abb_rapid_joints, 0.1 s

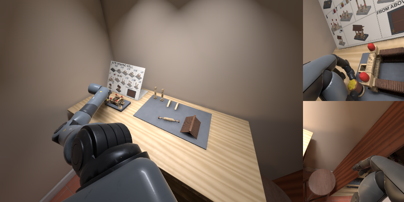R joints 38 75 -10 126 69 -93 48, 540 -276 1139, 0 0 -100, 100 0 0, 96, tips 17 -13 122, 29 106 123, 6 107 125, -18 107 121. L joints -37 48 50 74 44 -54 24, 100 864 837, 0 1 -100, -27 -96 0, 8, tips 17 -28 107, 25 -62 109, 6 -44 64, -13 -42 56. Torso joints 633. Base. Head 60 39. Camera 93 74 1399, 39 67 -63, 87 -50 0
T_ROB_R: MoveAbsJ [38.2,74.9,-10.1,126.0,69.0,-93.0,47.6], vmax, fine, tool0;
T_ROB_R: g_MoveTo 96.0;
T_ROB_R: Set_thumb [16.8,-12.6,122.0];
T_ROB_R: Set_index [29.1,106.0,123.5];
T_ROB_R: Set_middle [5.6,106.9,124.6];
T_ROB_R: Set_ring [-18.0,106.8,121.1];
T_ROB_L: MoveAbsJ [-37.3,47.5,50.1,74.4,44.1,-54.0,24.4], vmax, fine, tool0;
T_ROB_L: g_MoveTo 8.4;
T_ROB_L: Set_thumb [16.9,-28.0,107.3];
T_ROB_L: Set_index [25.3,-62.0,109.1];
T_ROB_L: Set_middle [5.6,-43.9,63.9];
T_ROB_L: Set_ring [-13.5,-41.9,56.4];
Set_torso [633.4];
Set_base [0.0,0.0,0.0];
Set_head [59.9,39.1];

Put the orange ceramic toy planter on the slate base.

T_ROB_R: MoveAbsJ [38.2,74.8,-10.2,126.0,69.0,-93.1,47.7], vmax, fine, tool0;
T_ROB_L: MoveAbsJ [-36.9,47.5,49.7,73.6,44.0,-53.4,24.2], vmax, fine, tool0;
T_ROB_L: g_MoveTo 0.0;
T_ROB_L: Set_thumb [18.1,-31.8,105.9];
T_ROB_L: Set_index [25.3,-55.0,105.9];
T_ROB_L: Set_middle [5.6,-43.9,63.8];
T_ROB_L: Set_ring [-13.3,-42.0,56.3];
Set_base [0.0,0.1,0.0];
